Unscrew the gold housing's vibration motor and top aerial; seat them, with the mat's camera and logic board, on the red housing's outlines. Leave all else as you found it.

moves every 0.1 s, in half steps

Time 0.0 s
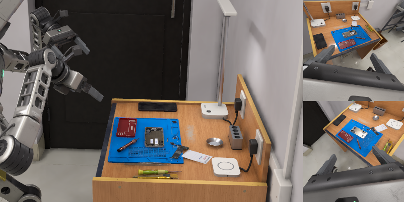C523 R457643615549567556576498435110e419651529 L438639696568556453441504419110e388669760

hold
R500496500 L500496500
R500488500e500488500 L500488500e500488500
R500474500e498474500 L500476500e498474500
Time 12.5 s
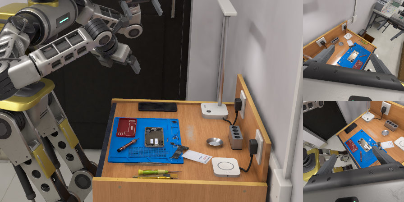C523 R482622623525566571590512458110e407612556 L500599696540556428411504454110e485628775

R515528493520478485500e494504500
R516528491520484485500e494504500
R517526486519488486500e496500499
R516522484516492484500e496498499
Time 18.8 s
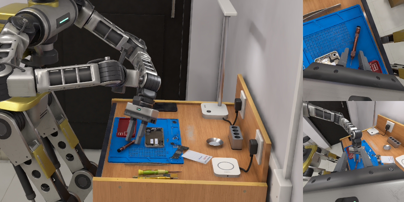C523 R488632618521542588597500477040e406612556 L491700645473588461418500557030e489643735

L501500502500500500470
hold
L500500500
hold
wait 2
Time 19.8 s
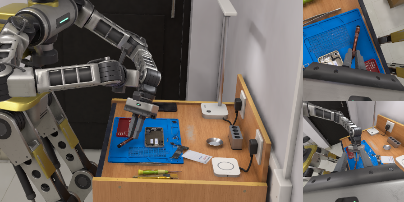C523 R489633619521542588597500477040e406613556 L491694645474588461418500557012e490640737

R508526533 L512424532486488509500
R512534544 L520418548471476514500
R513542559 L524422562465468515500
R516548568 L528428567465468515500
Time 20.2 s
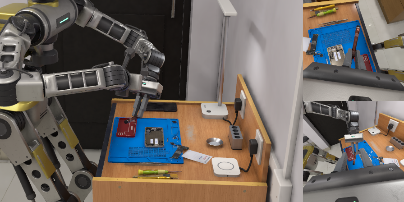C523 R491640628521542588597500477040e411617557 L495677655474578443410502543012e489638755

R516552570 L524438562469472514500
R518550570 L522446554473476513500
R516546562 L517460539480482511500
R512538551 L512474525485488507500
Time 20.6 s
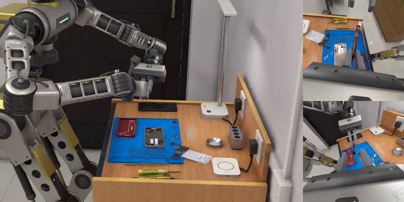C523 R494650643521542588597500477040e419625561 L500665666480563425403500526012e481637773

R509528535497502499500e522510510 L506486513
R506518525e514502506
R502508514
hold
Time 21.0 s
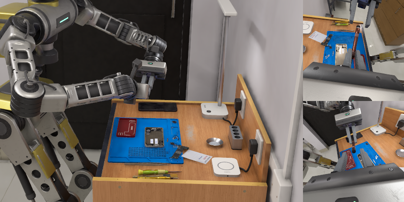C523 R496654649521543588597499476040e423626563 L500663668481560422403500524012e480637775

hold
hold
hold
R503504510
R507510521503500501500
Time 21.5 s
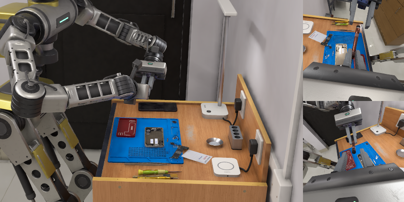C523 R496655650522543588597500476040e423627563 L500664668481560423403500524012e480637775

R511516534
R513518542
R512518544
R512520543
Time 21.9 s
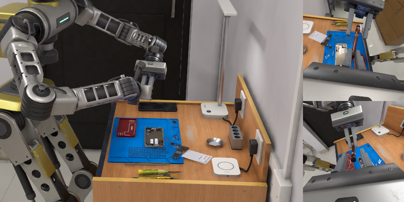C523 R498659658521542588597500477040e429630567 L500664668481560423403500524012e480637775

R509518535
R506512525
R504506513
R501502504
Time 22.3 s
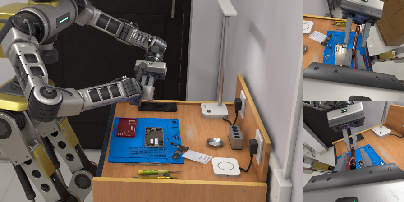C523 R500661664521542588597500476040e432633570 L500664668481560423403500524012e480637775

hold
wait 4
R500500500500500500460
hold
hold
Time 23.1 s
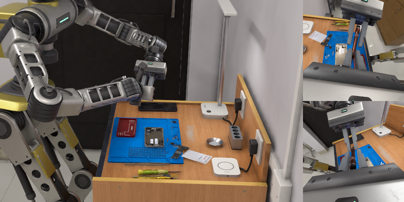C523 R500661664521542588597500476011e432632570 L501664668481560423403500524012e480637775

hold
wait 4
L498500501500500500528
hold
hold
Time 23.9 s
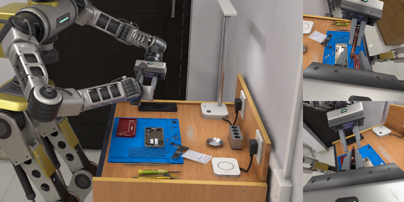C523 R500661664521542588597500476011e432633570 L500664668481560423403500524040e480637775

hold
L502496506
L504490513
L507480527
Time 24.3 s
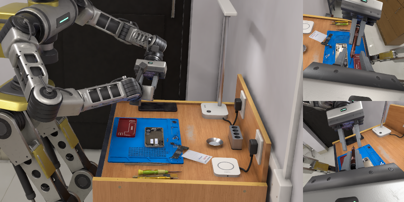C523 R500661664521542588597500476011e432633570 L501663669481560423403500524040e479636776

L510470543
R498496494 L513470561
R497488484 L513478580
R498482482497506505500 L512490595
